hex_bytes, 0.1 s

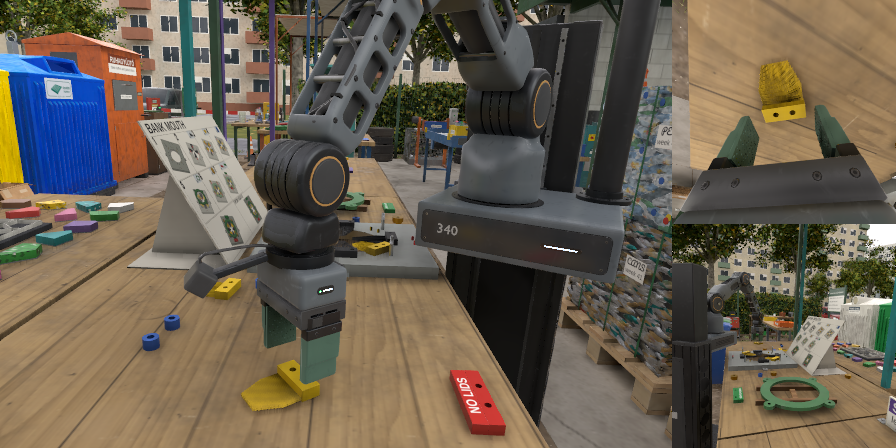R -33 257 425, -1 100 -1, -58 1 82, 70. Base. Camera 302, 1 26 97, 100 -3 0

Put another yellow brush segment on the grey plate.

7FE80184A80080080041E800800800
